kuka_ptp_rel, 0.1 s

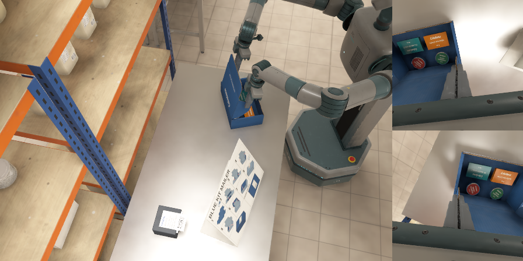R joints 101 28 -95 92 -90 85 61, 690 -129 201, 18 0 -98, -5 100 -1, 2. L joints 112 25 -114 91 -79 72 59, 692 120 199, 18 0 -98, 5 100 1, 2. Torso joints 688. Base. Camera 1044 1074 1626, -5 -51 -86, -98 17 -5

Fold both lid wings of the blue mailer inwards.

R: PTP_REL {A1 -0.24, A2 0.97, A3 -0.34, A4 3.73, A5 -3.30, A6 -1.36, A7 5.55}
R: GRIP(0.0)
L: PTP_REL {A1 0.65, A2 0.37, A3 -1.08, A4 3.82, A5 -4.34, A6 -1.85, A7 6.85}
L: GRIP(0.1)
